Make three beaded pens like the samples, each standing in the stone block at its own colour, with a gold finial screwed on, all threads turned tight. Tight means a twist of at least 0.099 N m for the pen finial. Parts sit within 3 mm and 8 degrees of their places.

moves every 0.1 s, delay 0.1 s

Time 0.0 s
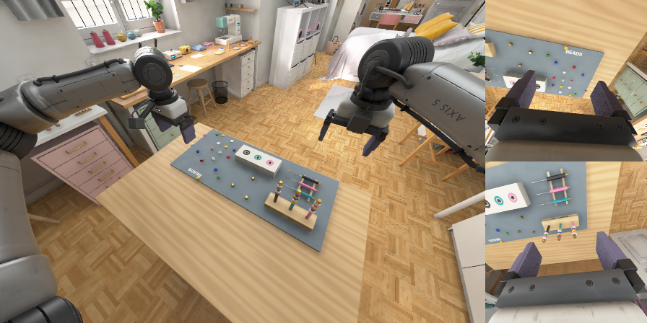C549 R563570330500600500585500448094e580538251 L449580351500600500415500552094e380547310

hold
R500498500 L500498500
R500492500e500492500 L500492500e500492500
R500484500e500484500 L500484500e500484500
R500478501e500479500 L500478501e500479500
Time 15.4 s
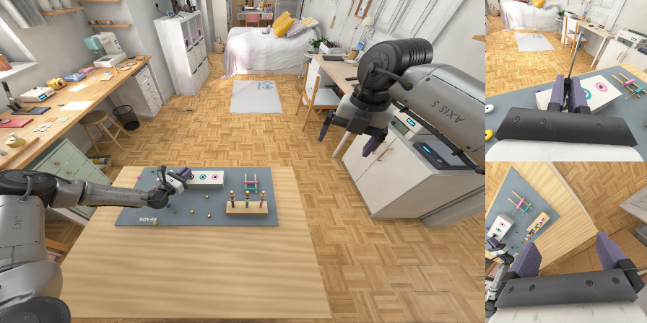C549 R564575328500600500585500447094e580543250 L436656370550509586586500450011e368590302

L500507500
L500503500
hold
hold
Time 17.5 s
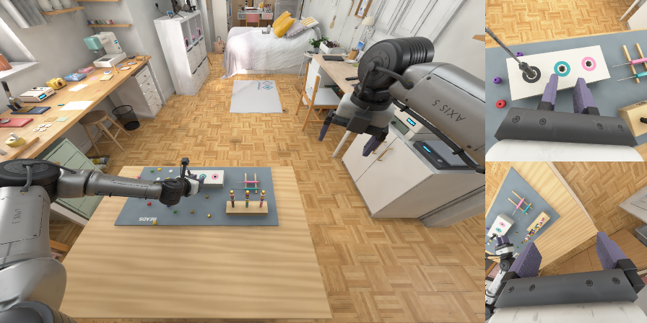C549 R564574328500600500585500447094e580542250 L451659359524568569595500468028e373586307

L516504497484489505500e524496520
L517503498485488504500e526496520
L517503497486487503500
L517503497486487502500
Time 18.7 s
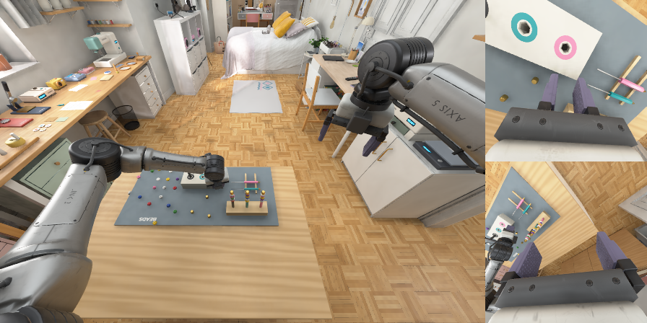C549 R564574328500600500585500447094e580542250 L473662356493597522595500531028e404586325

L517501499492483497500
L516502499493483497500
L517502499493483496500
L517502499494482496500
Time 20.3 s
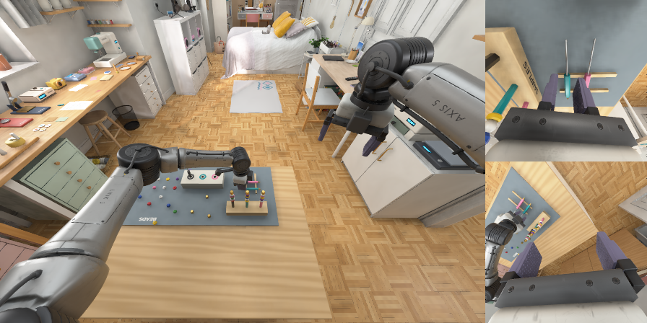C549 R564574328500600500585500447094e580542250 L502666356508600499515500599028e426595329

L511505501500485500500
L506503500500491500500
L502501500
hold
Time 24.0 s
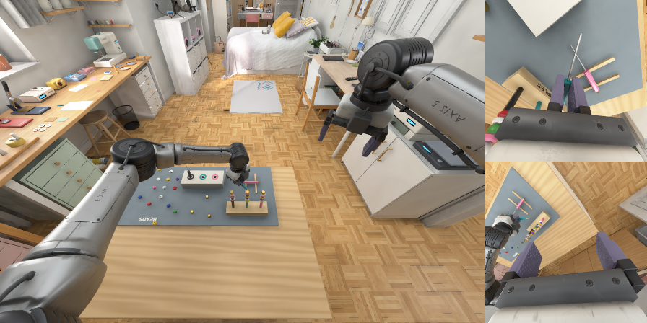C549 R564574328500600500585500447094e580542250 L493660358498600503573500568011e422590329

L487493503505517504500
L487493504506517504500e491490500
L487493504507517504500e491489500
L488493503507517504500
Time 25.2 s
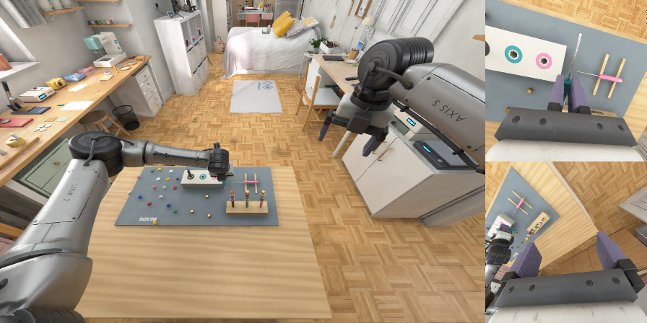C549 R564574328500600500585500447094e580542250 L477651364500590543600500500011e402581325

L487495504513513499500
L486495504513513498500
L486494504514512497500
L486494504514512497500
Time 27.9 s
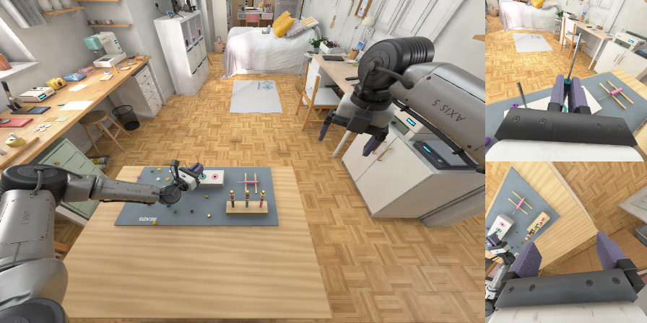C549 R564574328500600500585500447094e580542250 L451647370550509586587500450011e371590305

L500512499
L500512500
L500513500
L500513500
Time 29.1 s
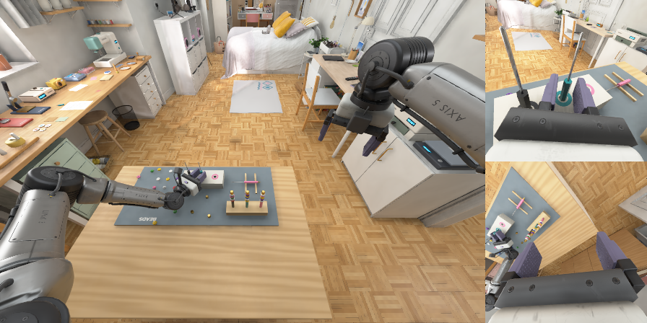C549 R564574328500600500585500447094e580542250 L451658370550509586586500449028e375596307

hold
hold
L495496491
L490493483499499501500
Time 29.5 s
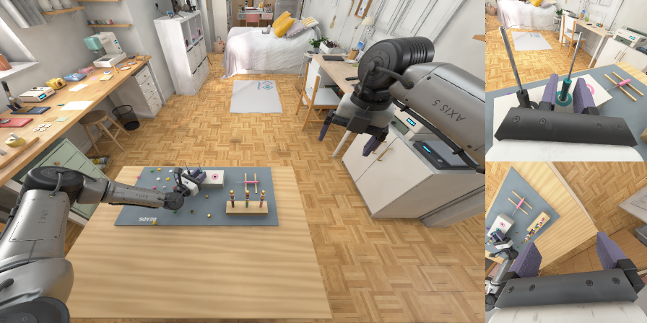C549 R564574328500600500585500447094e580542250 L451657369550509586586500449028e374595307

L490495481493499505500
L495497483487499508500
L504498487484498509500
L511499490483497509500
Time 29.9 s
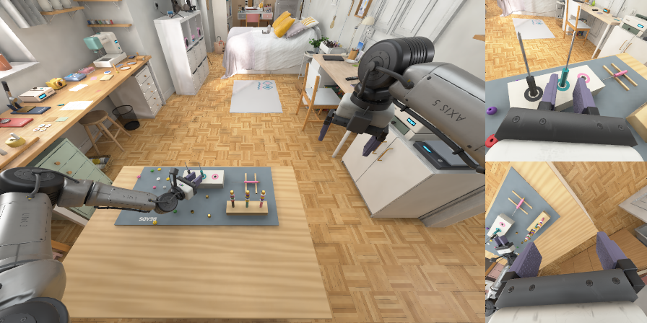C549 R564574328500600500585500447094e580542250 L449655361546528584588500452028e368590303

L515501493483496508500
L516502496483495508500
L516503498484493508500
L515504499484492507500e519496517
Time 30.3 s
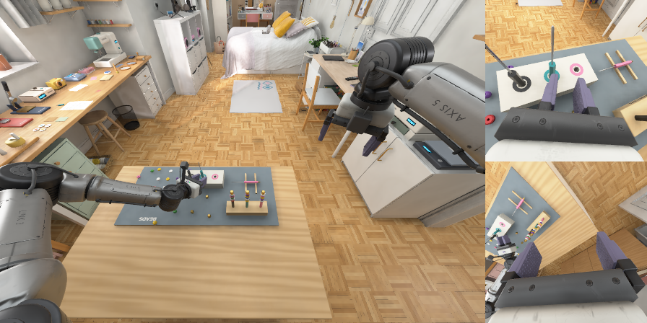C549 R564574328500600500585500447094e580542250 L455656359535553577591500459028e372588306

L515505499483492506500e521495518
L515504500484491506500
L514504500484489506500
L514503500485489504500
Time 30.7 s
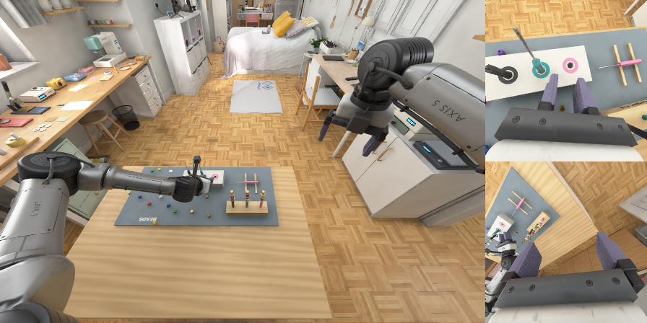C549 R564574328500600500585500447094e580542250 L462658359519573566596500472028e382586314

L514503501485488503500
L514504501485487503500
L514503501486487502500
L514503501487486501500
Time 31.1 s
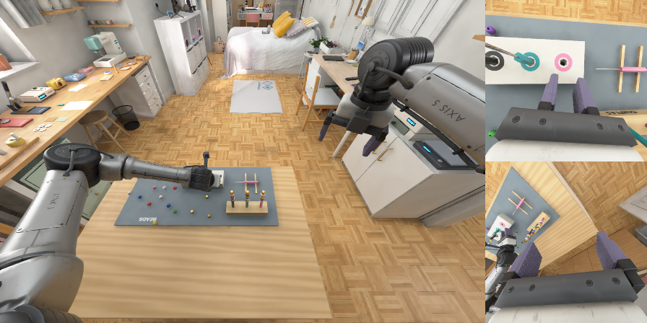C549 R564574328500600500585500447094e580542250 L468659360505586551600499490028e392586321

L513503501487486501500
L514503501488486500500
L514502501488485499500
L514503501489484499500
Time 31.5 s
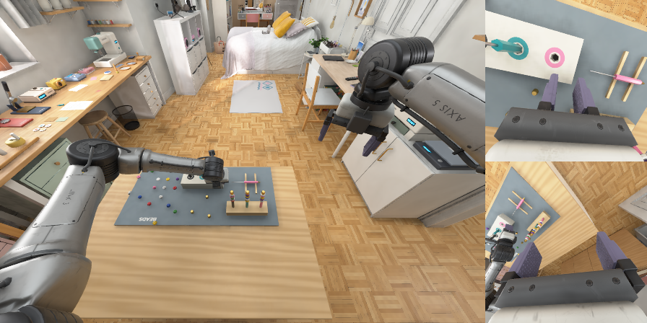C549 R564574328500600500585500447094e580542250 L474660360496594534599499512028e402587325

L513503501490484498500
L514503501491484497500e520501506
L513502502491483497500
L514501502492483497500
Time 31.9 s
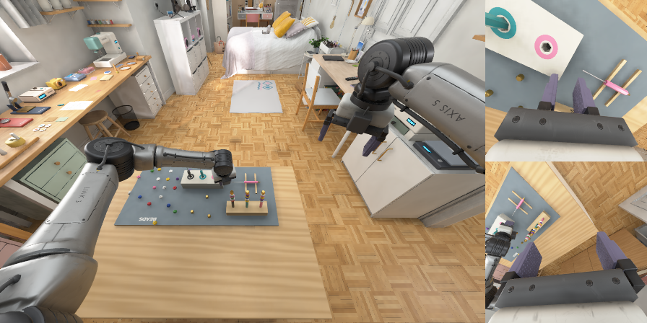C549 R564574328500600500585500447094e580542250 L480662361493598518593499537028e411587327

L514503502493483497500
L514503502493483496500
L514502502494482496500
L513502503495482496500
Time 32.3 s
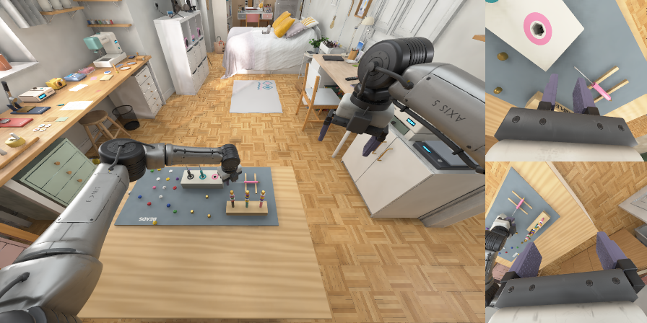C549 R564574328500600500585500447094e580542250 L486663362496600506580500560028e417590328

L514502503496482496500
L514502503496482496500
L514502503497482496500
L513503503497482496500
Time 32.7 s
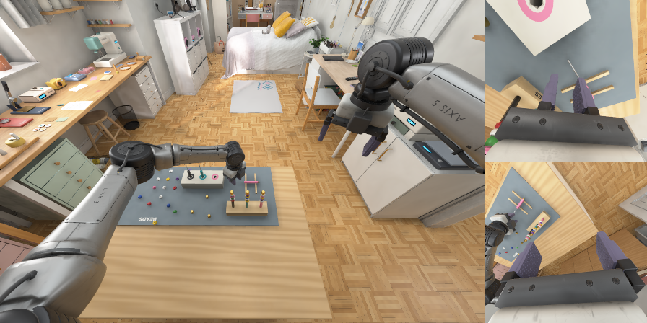C549 R564574328500600500585500447094e580542250 L492664363501600500560500580028e422593329

L513503503498482497500
L514503504499481497500e511502501
L514503504499481497500e511501501
L513503504499481498500
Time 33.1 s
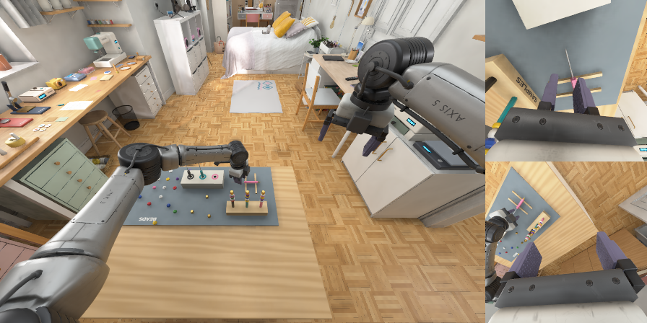C549 R564574328500600500585500447094e580542250 L498665364506600498535500594028e426594329

L512503504500481498500
L512504504500482499500
L511505503500483499500
L509505503500485499500
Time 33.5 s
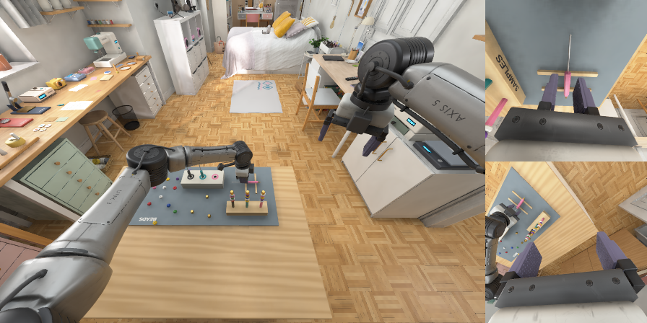C549 R564574328500600500585500447094e580542250 L503667366508600499508500600028e431597329

L505503502500491500500
L501500501500497500500
hold
L500500500
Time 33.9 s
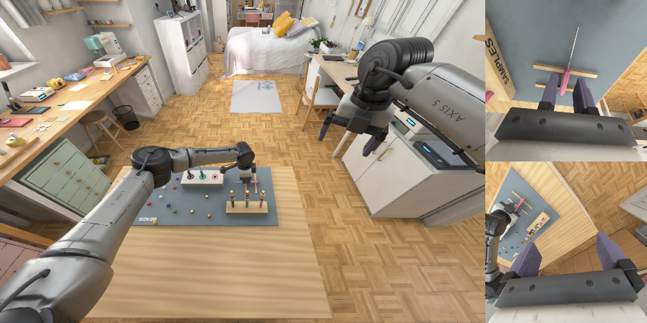C549 R564574328500600500585500447094e580542250 L504667367509600500500500600028e432597328

hold
hold
hold
L500507500
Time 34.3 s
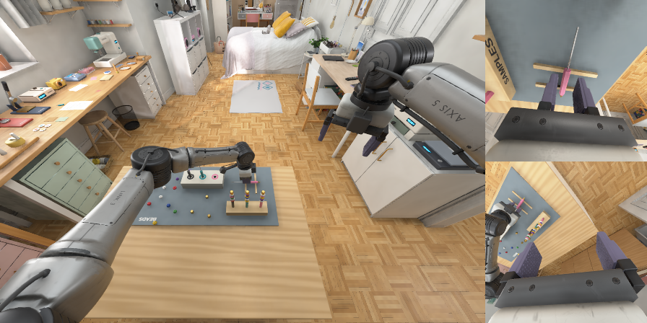C549 R564574328500600500585500447094e580542250 L505668367509600500500500600028e432597328

L501514500
L502517499
L502516499
L500509500
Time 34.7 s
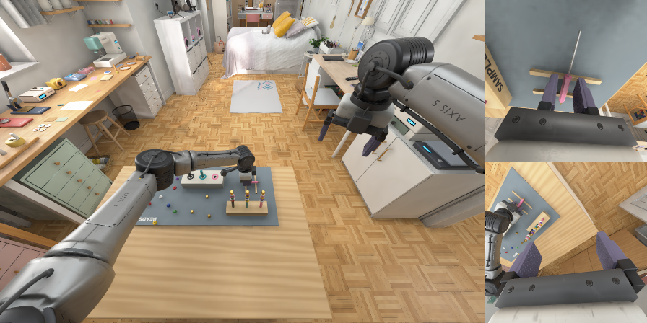C549 R564574328500600500585500447094e580542250 L505674366509600500500500600028e434601328

L499503500
hold
L500501500500500500472
hold
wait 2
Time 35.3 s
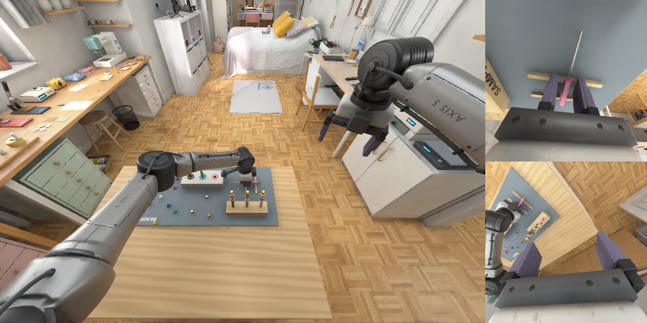C549 R564574328500600500585500447094e580542250 L505674366509600500500500600027e434601327

hold
hold
hold
hold
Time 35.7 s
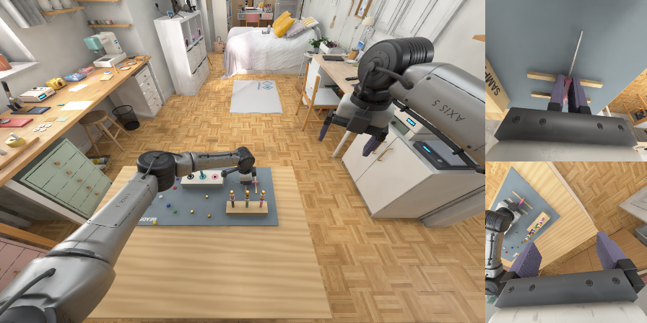C549 R564574328500600500585500447094e580542250 L505674366509600500500500600011e434601327

L500495499500504500500
L499489499500509500500
L498486500500514501500e497490502
L497488500500517501500e497489502
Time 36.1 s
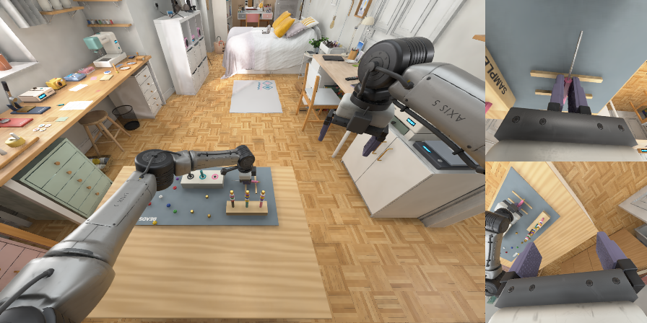C549 R564574328500600500585500447094e580542250 L505671366508600499513500599011e433599328

L497489500500518501500
L495491500500519502500
L494491500501519502500
L494491500501518502500
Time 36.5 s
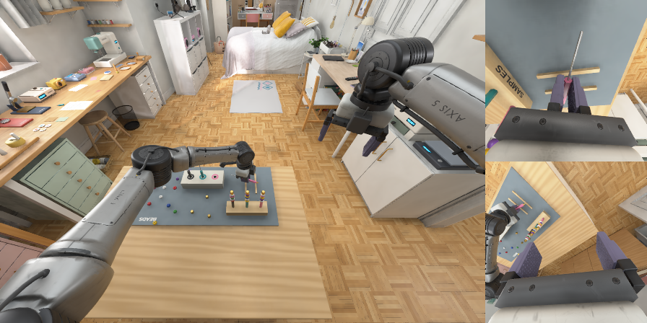C549 R564574328500600500585500447094e580542250 L503667366505600498540500592011e432596329

L493491500502518503500
L492492500502518504500
L492492500503518504500
L492492500503518504500
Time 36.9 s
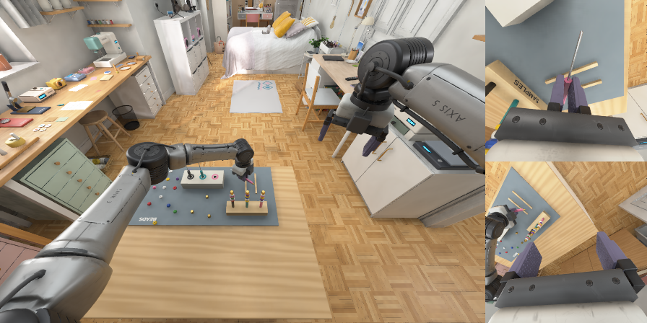C549 R564574328500600500585500447094e580542250 L499663366500600501563500577011e430593329

L492492500503518504500
L491492501504518504500e493490501
L491492501505518504500e492489501
L491493502506517504500e490491500
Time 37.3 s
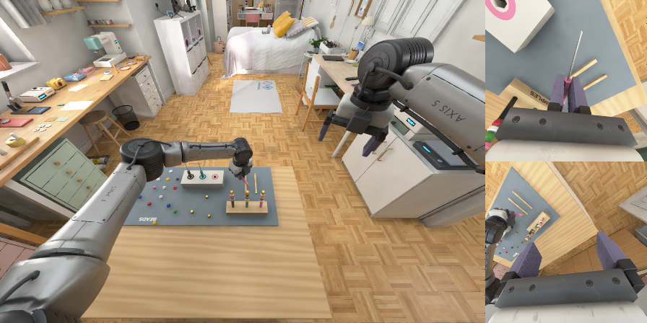C549 R564574328500600500585500447094e580542250 L496659366495600507582500557011e427590330

L490493501506517503500e488492500
L490493501507517503500
L490493502508517503500
L491493502508516503500
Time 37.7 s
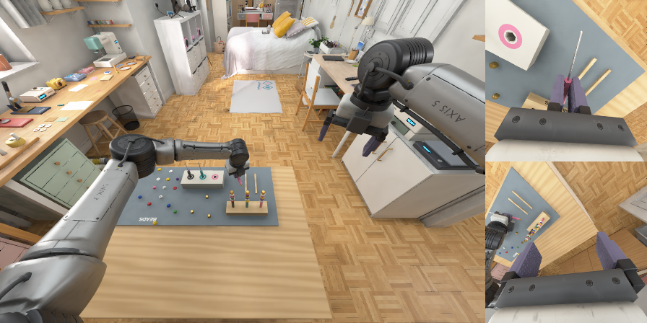C549 R564574328500600500585500447094e580542250 L491656367494598520594499534011e422586330

L491493502509516503500
L490494502510516502500
L490494502511515502500
L490493502511514501500
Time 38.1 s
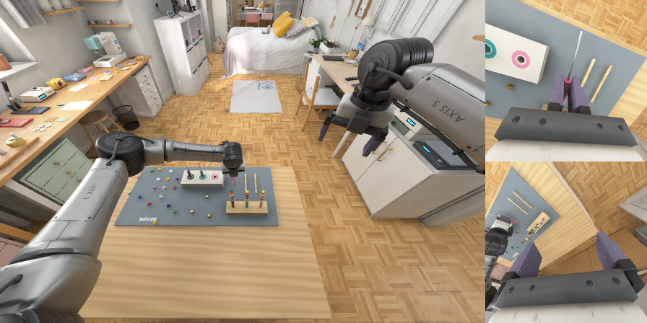C549 R564574328500600500585500447094e580542250 L487654368496593535599500511011e415584329

L490493501511514500500
L490494501512514500500
L490494502513514499500
L490494502513513498500
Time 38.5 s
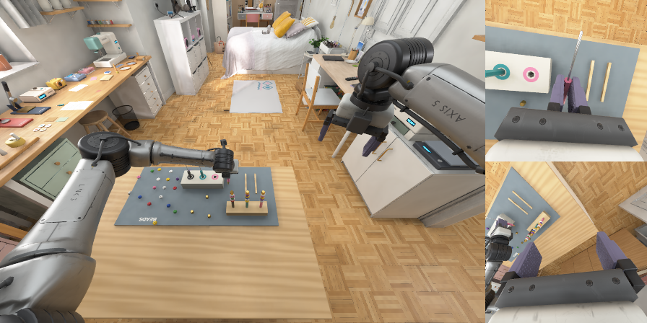C549 R564574328500600500585500447094e580542250 L483651369506585552599500489011e406583326

L490493502514512498500
L490494502514512497500
L490494501514511496500
L489494501515510495500
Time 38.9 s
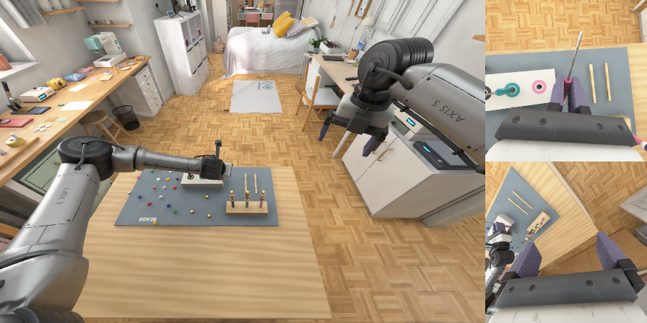C549 R564574328500600500585500447094e580542250 L478648369520572566596500471011e395584322

L489494501516510495500
L489495501516509494500
L489495501516508493500
L488495502516507493500
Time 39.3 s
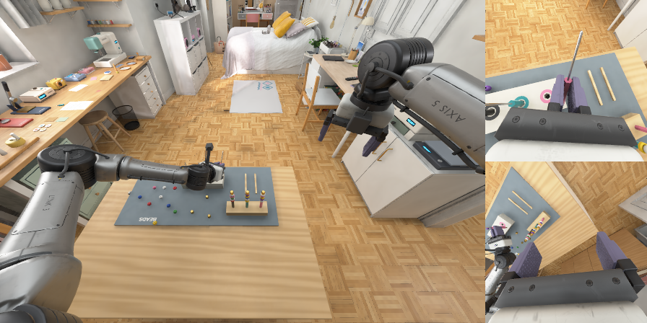C549 R564574328500600500585500447094e580542250 L474645370535553577591500459011e385587316

L488496501516506492500
L488498501516505491500
L488501501516504491500e491508492
L489503501516503491500
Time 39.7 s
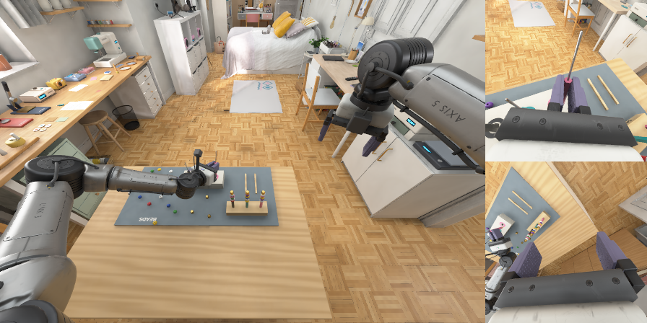C549 R564574328500600500585500447094e580542250 L468645370547528584587499452011e379591312

L493503501515502492500
L497503500512501494500
L500503500507500496500
L500503500
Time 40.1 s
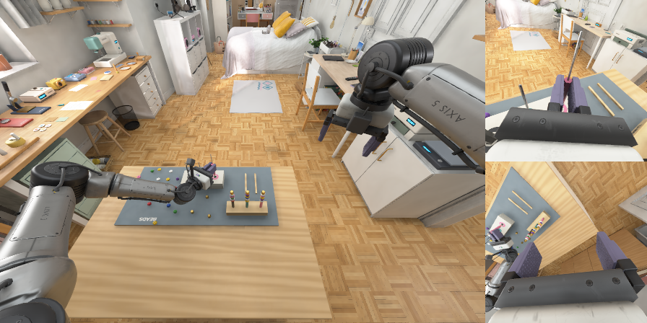C549 R564574328500600500585500447094e580542250 L466646370550509586587500450011e379595311

hold
hold
hold
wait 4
L500505500
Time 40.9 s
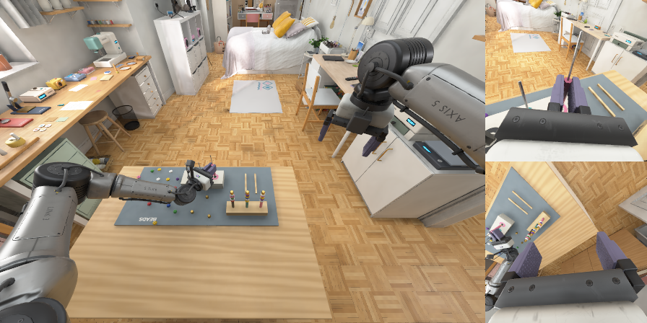C549 R564574328500600500585500447094e580542250 L466647370550509586587500450011e379595311

L500511499
L501514499
L500514500
L500513500
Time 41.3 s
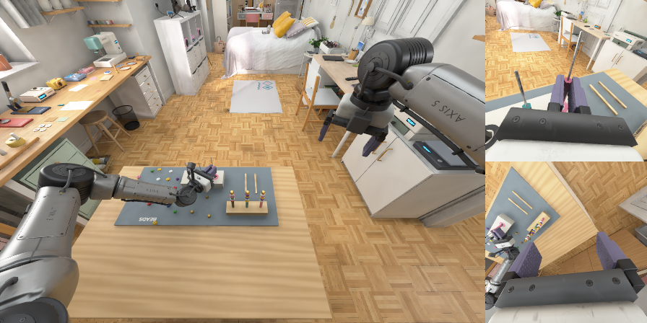C549 R564574328500600500585500447094e580542250 L466651370550509586587500450011e381598312

L500513500
L500514500
L500513500500501500517
L500507500
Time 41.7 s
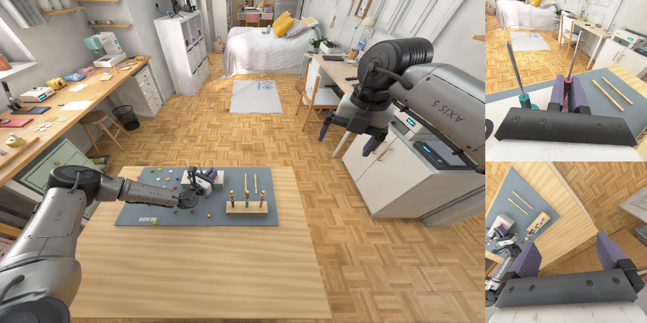C549 R564574328500600500585500447094e580542250 L466657370550509586586500450011e383601312

L500502500
hold
hold
hold
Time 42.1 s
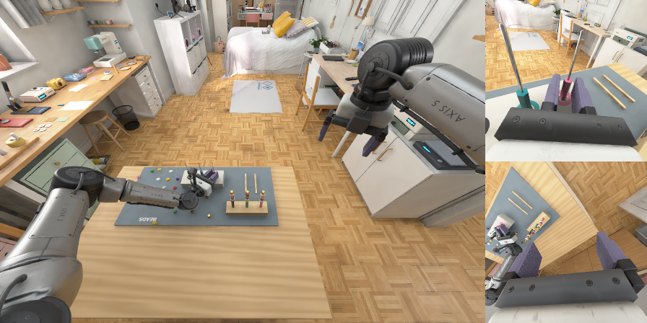C549 R564574328500600500585500447094e580542250 L466658370551509586586500449028e384601312

hold
hold
hold
hold
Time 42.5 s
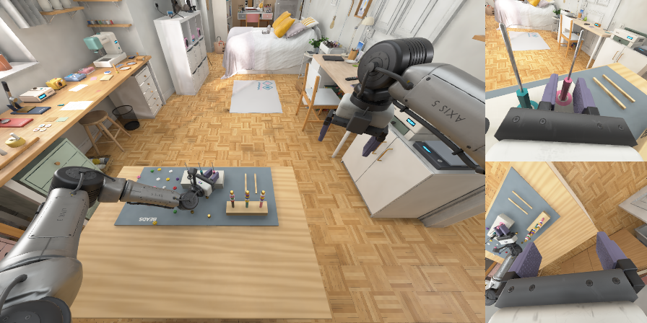C549 R564574328500600500585500447094e580542250 L466658370551509586586500449028e383601312

L495497491
L489493482499499501500
L484493477494496504500
L482494477488494506500
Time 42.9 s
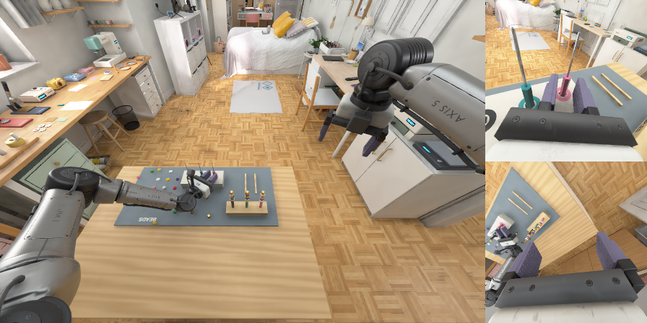C549 R564574328500600500585500447094e580542249 L463657365549511586587500451028e378598309

L480493478486493507500
L476494479485492507500
L473496483485492507500
L470497487485492506500
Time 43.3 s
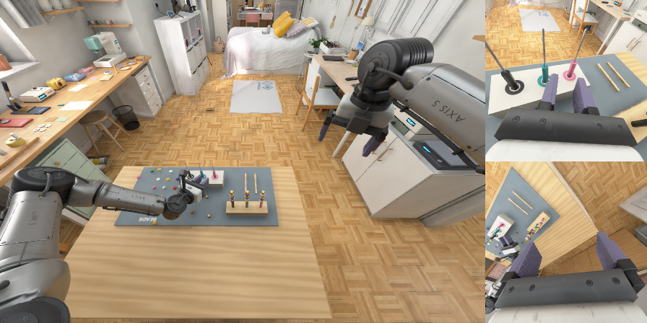C549 R564574328500600500585500447094e580542250 L453654355537534586592500461028e369590303

L468499494485492506500
L468502500484492505500
L469503506484492504500
L469505510484492504500
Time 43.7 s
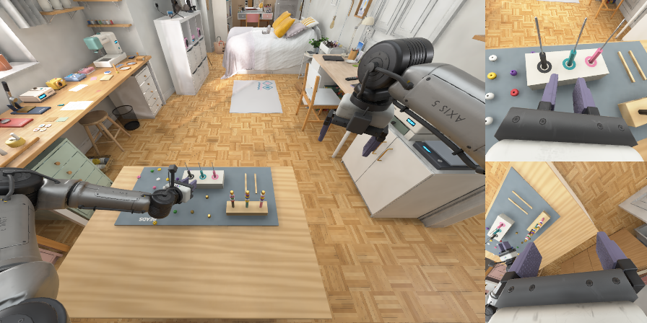C549 R564574328500600500585500447094e580542250 L440654353523556579596500472028e362584297

L470506514484492504500
L472508516484492504500
L474508517483492503500
L475509518483492502500
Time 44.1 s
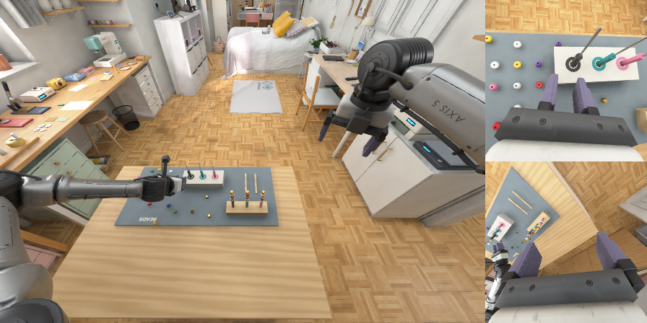C549 R564574328500600500585500447094e580542250 L427657360511575565599500484028e360582295

L476509519484492502500
L478510519484492502500
L479510520483492501500
L480510521483492500500
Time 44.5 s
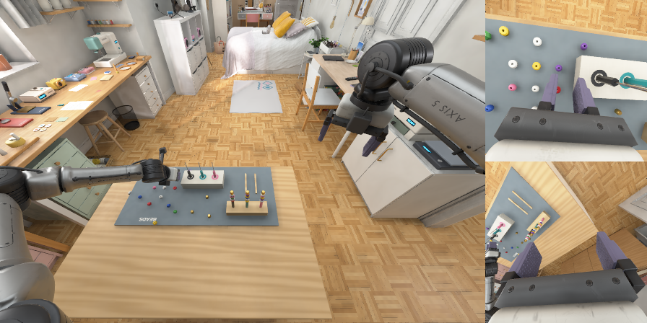C549 R564574328500600500585500447094e580542250 L417661368502589546600500496028e363582298

L481510521483492500500e516502518
L482511521483492499500
L483510522484492499500
L484512520484492499500
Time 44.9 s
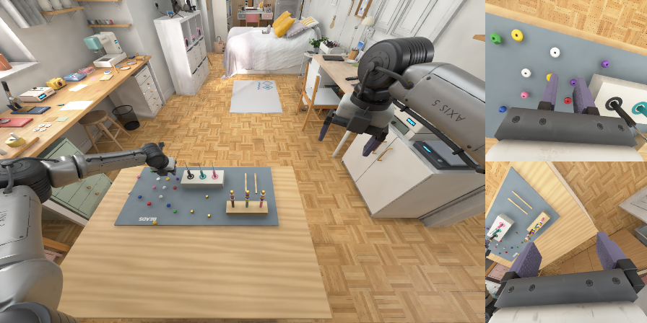C549 R564574328500600500585500447094e580542250 L408665378499598521600500508028e371584307

L486512519485493498500
L489512516487494498500
L494507509493496499500
L498502503498498500500
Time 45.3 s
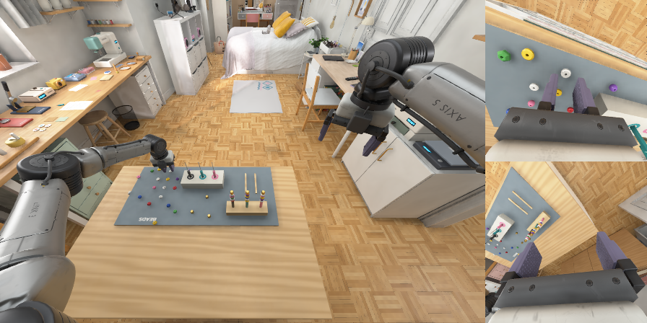C549 R564574328500600500585500447094e580542250 L403670385501600500598499518028e382589314

hold
L499500500
hold
hold
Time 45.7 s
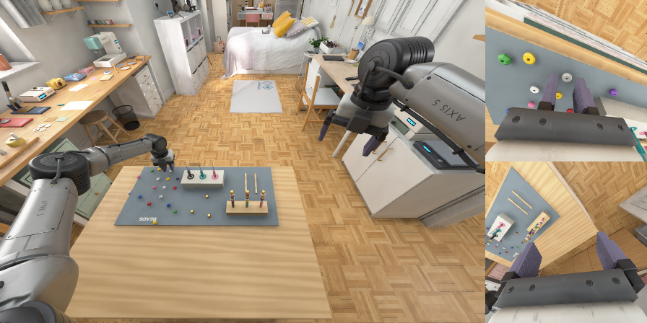C549 R564574328500600500585500447094e580542250 L403670385500600500598500519028e382589314

L500506500
L500511500
L501514500
L501513500
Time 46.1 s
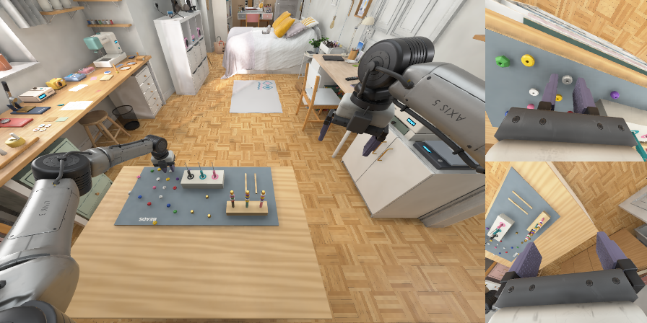C549 R564574328500600500585500447094e580542250 L403673385500600500598500519028e384591315

L501508500
hold
hold
L499500500500500500485
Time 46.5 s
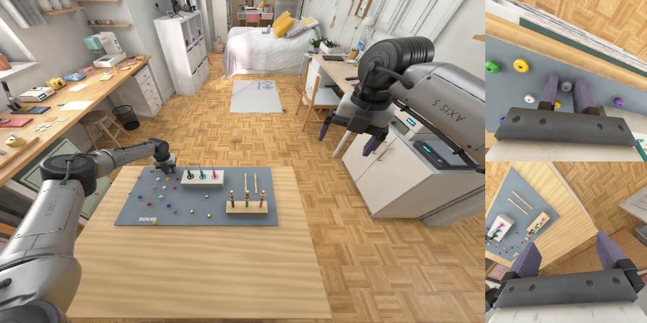C549 R564574328500600500585500447094e580542250 L403676385500600500598500519028e385592315

hold
L500500500
hold
hold
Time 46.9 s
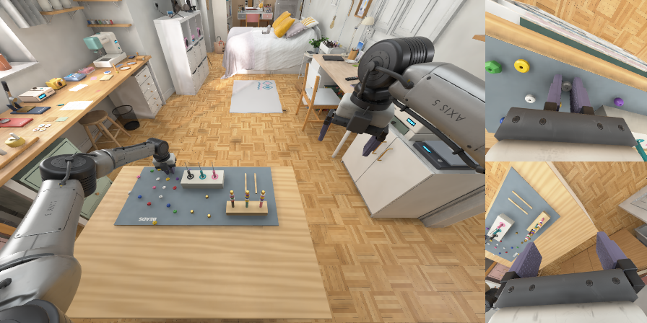C549 R564574328500600500585500447094e580542250 L403676385500600500598500519017e385592315

hold
L500500500500500500495
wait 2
L500492500500499500500
L501483500500498500500
